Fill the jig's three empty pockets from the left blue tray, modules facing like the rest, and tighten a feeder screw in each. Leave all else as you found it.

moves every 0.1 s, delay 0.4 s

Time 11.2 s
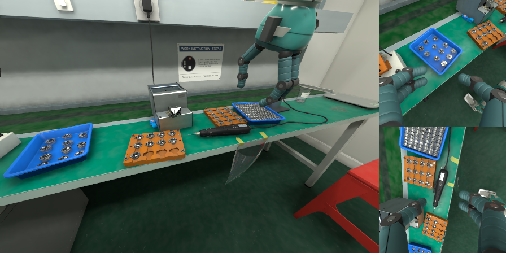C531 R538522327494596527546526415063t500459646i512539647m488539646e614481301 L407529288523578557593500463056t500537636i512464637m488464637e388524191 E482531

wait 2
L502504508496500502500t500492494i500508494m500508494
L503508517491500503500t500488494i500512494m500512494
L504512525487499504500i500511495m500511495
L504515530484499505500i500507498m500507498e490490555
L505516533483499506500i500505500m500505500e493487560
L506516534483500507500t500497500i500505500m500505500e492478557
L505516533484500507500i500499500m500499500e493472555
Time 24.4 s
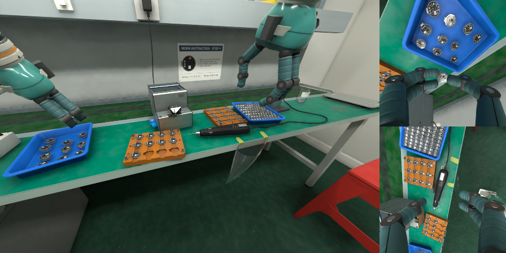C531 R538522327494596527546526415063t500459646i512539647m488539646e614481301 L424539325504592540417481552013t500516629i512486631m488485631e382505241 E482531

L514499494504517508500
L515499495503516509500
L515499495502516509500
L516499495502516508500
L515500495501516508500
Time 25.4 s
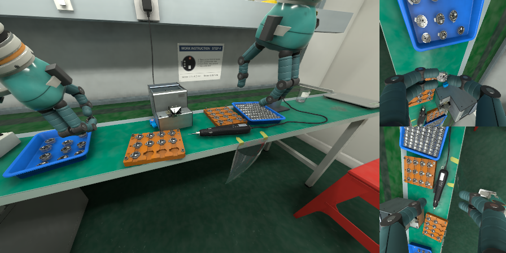C531 R538522327494596527546526415063t500459646i512539647m488539646e614481301 L441537319505587549472454585013t500516629i512486631m488485631e382502244 E482531

L515502495497516508500
L515502495496516508500
L514502496495516508500
L515502496495516507500
L515503495495517506500
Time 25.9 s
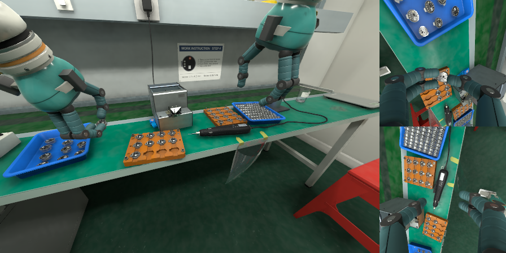C531 R538522327494596527546526415063t500459646i512539647m488539646e614481301 L449538316505590544508456589013t500516629i512486631m488485631e385500251 E482531

L514503495494517506500e509491515
L514503496493516506500
L514503497493516506500
L514503496493517505500
L514503496493517504500
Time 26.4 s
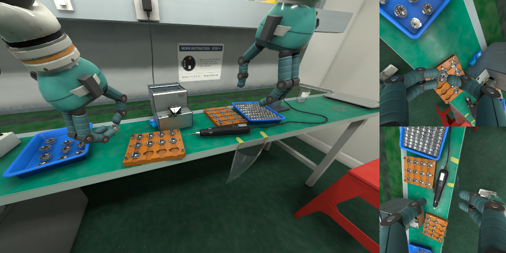C531 R538522327494596527546526415063t500459646i512539647m488539646e614481301 L457540313504594534541467585013t500516629i512486631m488485631e390496260 E482531

L513503496492516504500
L513503496492516504500t500497499m500504498
L514503496492516503500
L514503496492516502500
L513505496491517502500
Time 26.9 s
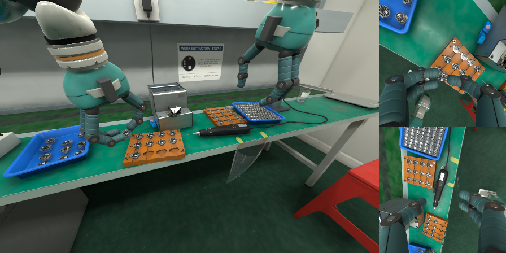C531 R538522327494596527546526415063t500459646i512539647m488539646e614481301 L465542311503598520569484571013t500516629i512486631m488485631e397493268 E482531

L513508497492515502500
L512512497495509501500
L510516496
L507515497
L504512498
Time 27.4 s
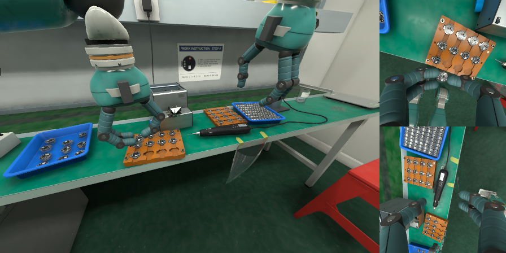C531 R538522327494596527546526415063t500459646i512539647m488539646e614481301 L472544308500600503588498547013t500516630i512486631m488485631e406492274 E482531

L502506500
L501502500
hold
hold
hold
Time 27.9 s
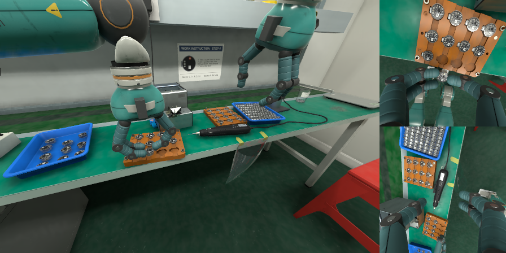C531 R538522327494596527546526415063t500459646i512539647m488539646e614481301 L477551307500600500590500543013t500516630i512486630m488485631e409496275 E482531

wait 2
L498501503500501500500
L496503506
L495505509
L494507511499501499500
L495507509
L496506507500501500500
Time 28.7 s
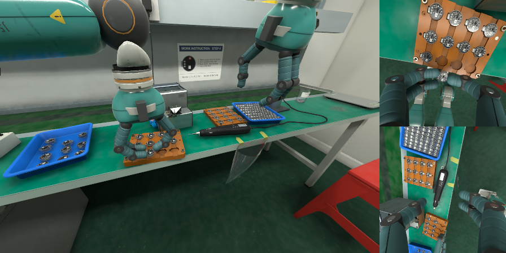C531 R538522327494596527546526415063t500459646i512539647m488539646e614481301 L476552308500600500591500542013t500516630i512486631m488485631e409496275 E482531

L498505504
L500504501
L500503500
L500502500
hold
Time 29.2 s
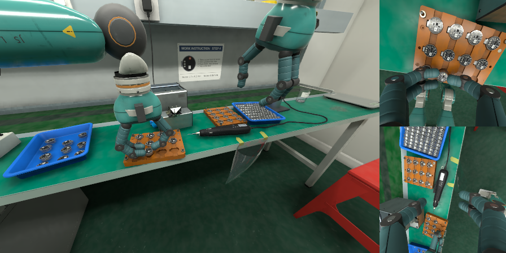C531 R538522327494596527546526415063t500459646i512539647m488539646e614481301 L474555312500600499591500541013t500516630i512486630m488485631e409496274 E482531

L500501500
hold
hold
Lt500497498i500501500m500502499
Lt500499499i500501500m500501499
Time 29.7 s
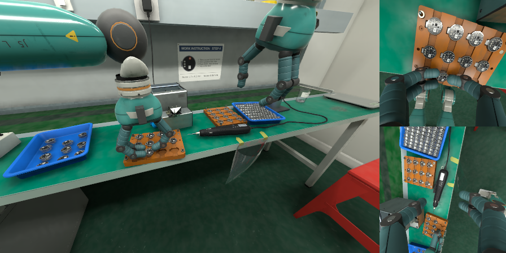C531 R538522327494596527546526415063t500459646i512539647m488539646e614481301 L474556312500600499591500541013t500516630i512487630m488485631e409496274 E482531

Lt500501500i500499500m500499500
Lt500502500i500498500m500498500
Lt500502500
Li500498500
hold
Lt500500499
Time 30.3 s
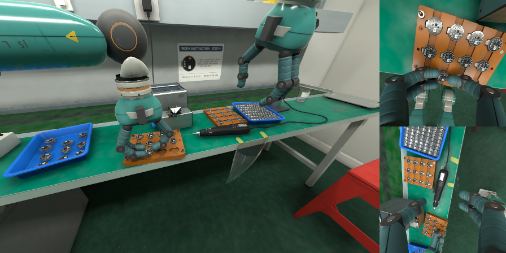C531 R538522327494596527546526415063t500459646i512539647m488539646e614481301 L474556312500600499591500541014t500517630i512486630m488485631e409496274 E482531

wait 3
L501500499
L502500499
L502500499
L502500499
hold
L500500500
L499500501
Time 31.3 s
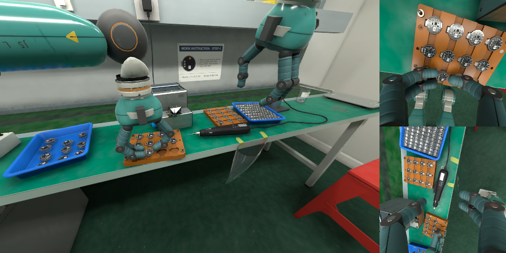C531 R538522327494596527546526415063t500459646i512539647m488539646e614481301 L474556312500600499591500541017t500518629i512484630m488483631e410497274 E482531

L498500501
L498500501
hold
hold
hold
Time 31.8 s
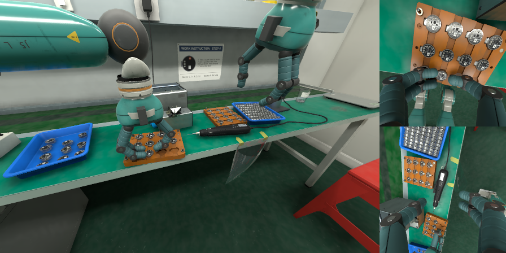C531 R538522327494596527546526415063t500459646i512539647m488539646e614481301 L474556312500600499591500541017t500518629i512484630m488483631e410496274 E482531

L500492500t500501500i500498500m500498499
L499484500501501500500
L493480501505503500500t500501500
L486479502509505499500m500499500
L480481502512508499500
L476484503514510500500
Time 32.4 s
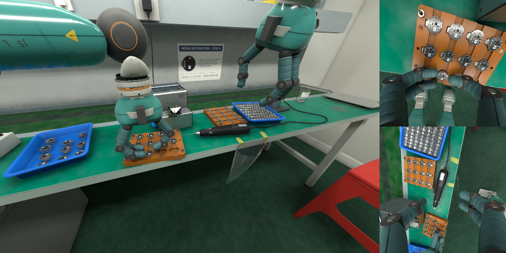C531 R538522327494596527546526415063t500459646i512539647m488539646e614481301 L474554312501600499591500540019t500518629i512483630m488483631e409495275 E482531

L473485503515510500500
L472486504515511501500
L469488505514512502500
L466490505512513503500
L462493506508515504500
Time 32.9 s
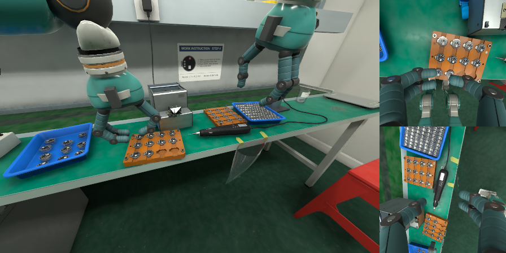C531 R538522327494596527546526415063t500459646i512539647m488539646e614481301 L464543314502598520596492527020t500519629i512482630m488482630e394489267 E482531

L459497507504516505500
L460502508498515506500
L462506508493515507500
L466507508490514506500
L469508507488513505500
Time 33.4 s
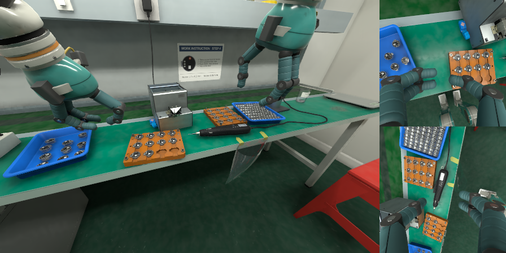C531 R538522327494596527546527415063t500459646i512539647m488539646e614481301 L445537317505592539600495499020t500519629i512482630m488482630e378481252 E482531

L472509507486512505500
L475510506485511504500
L477509506485511503500
L478511505486510503500
L482515504492506502500
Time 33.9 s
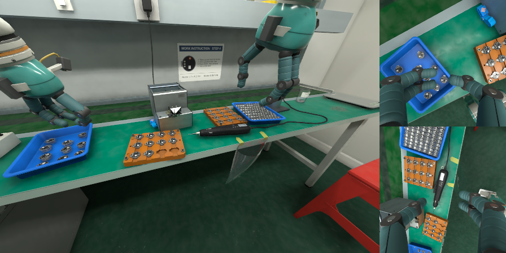C531 R538522327494596527546526415063t500459646i512539647m488539646e614481301 L425541321503597522596503473020t500519629i512482630m488482630e377476251 E482531

L487518503
L492516501
L495512500
L498507500
hold
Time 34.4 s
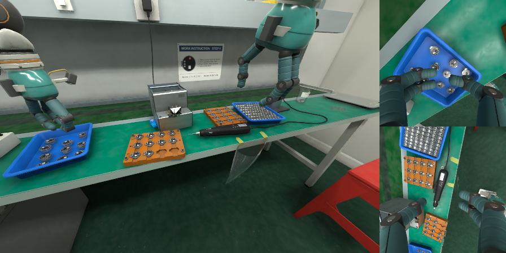C531 R538522327494596527546526415063t500459646i512539647m488539646e614481301 L414548323500600500591500458020t500519629i512482630m488482630e381478257 E482531

hold
hold
hold
hold
hold
L499502502
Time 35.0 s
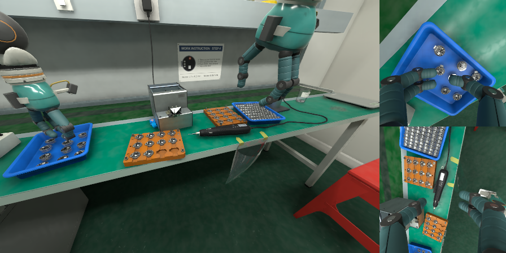C531 R538522327494596527546526415063t500459646i512539647m488539646e614481301 L412552323500600500591500458020t500519629i512482630m488482630e381479257 E482531

L498505503
L498508502
L498509502
L499508502
L500507501
L500505500
L500503500
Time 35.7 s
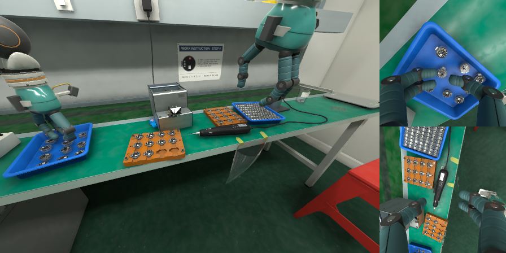C531 R538522327494596527546526415063t500459646i512539647m488539646e614481301 L411555324500600500591500458020t500519629i512482630m488482630e382481257 E482531

L500502500
hold
hold
hold
Lt500495500i500505500m500505500
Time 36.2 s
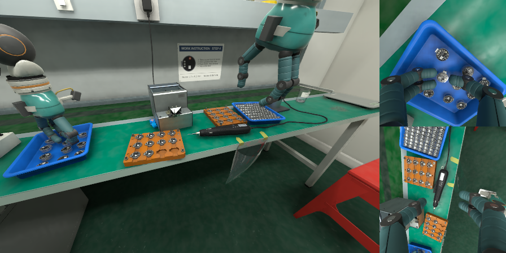C531 R538522327494596527546526415063t500459646i512539647m488539646e614481301 L411558324500600500591500458020t500519629i512482630m488482630e382482258 E482531

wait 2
Lt500499500i500505500
Lt500500499i500501500m500501499
Lt500498498i500501499m500502499
hold
Lt500496498i500502499m500504499
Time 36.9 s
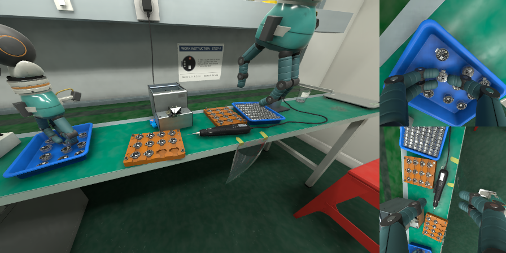C531 R538522327494596527546526415063t500459646i512539647m488539646e614481301 L411558324500600500591500458013t500516630i512486631m488485631e382482257 E482531

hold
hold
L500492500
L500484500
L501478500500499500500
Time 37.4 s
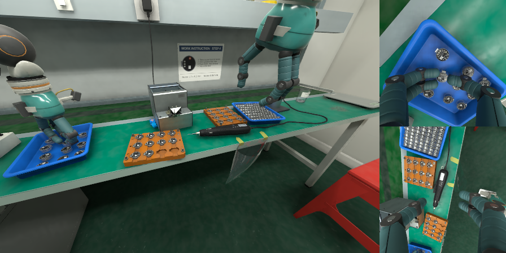C531 R538522327494596527546526415063t500459646i512539647m488539646e614481301 L411558324500600500591500458013t500516629i512487630m488485631e382482257 E482531

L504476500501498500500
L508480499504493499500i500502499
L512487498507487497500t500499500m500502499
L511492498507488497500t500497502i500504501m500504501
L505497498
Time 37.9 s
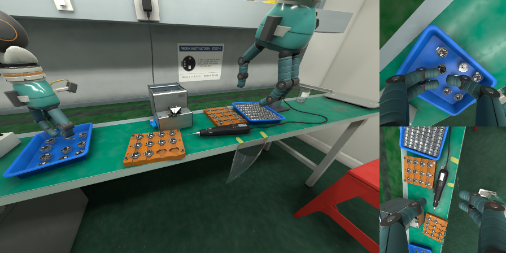C531 R538522327494596527546526415063t500459646i512539647m488539646e614481301 L412549324500600501592500460008t500513628i512488630m488488630e381478257 E482531

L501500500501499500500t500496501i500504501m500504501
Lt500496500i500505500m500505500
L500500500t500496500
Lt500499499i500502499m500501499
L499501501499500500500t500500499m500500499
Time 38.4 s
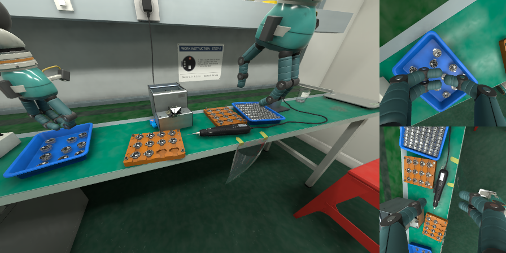C531 R538522327494596527546526415063t500459646i512539647m488539646e614481301 L416545324502599510596501473000t500509629i512492631m488492631e378477254 E482531

L495503505496500501500t500504500i500496500m500496500
L492506508493500502500t500509501i500490501m500490501
L491512510494500501500t500512501i500487501m500488501
L491516509495501501500i500490500m500490500
L493514505
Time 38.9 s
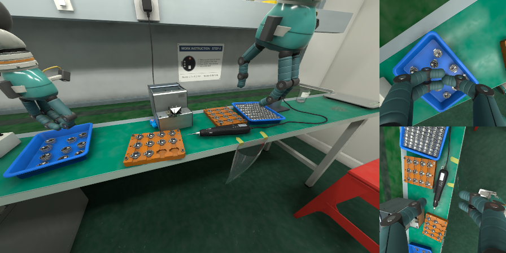C531 R538522327494596527546526415063t500459646i512539647m488539646e614481301 L415546325502600507596500473000t500508629i512495630m488494630e379477255 E482531

L497509503
L499504501
hold
hold
hold
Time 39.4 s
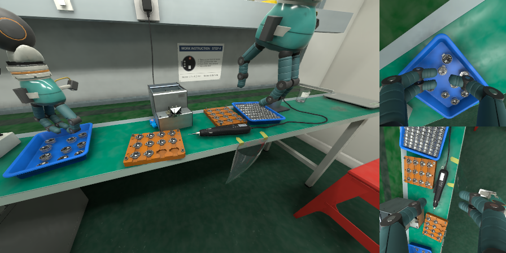C531 R538522327494596527546526415063t500459646i512539647m488539646e614481301 L411552328500600500596500473021t500519630i512482631m488482630e384480260 E482531

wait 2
L500503500
L500506500
L501509499
L501510499
L500509499
L500507500
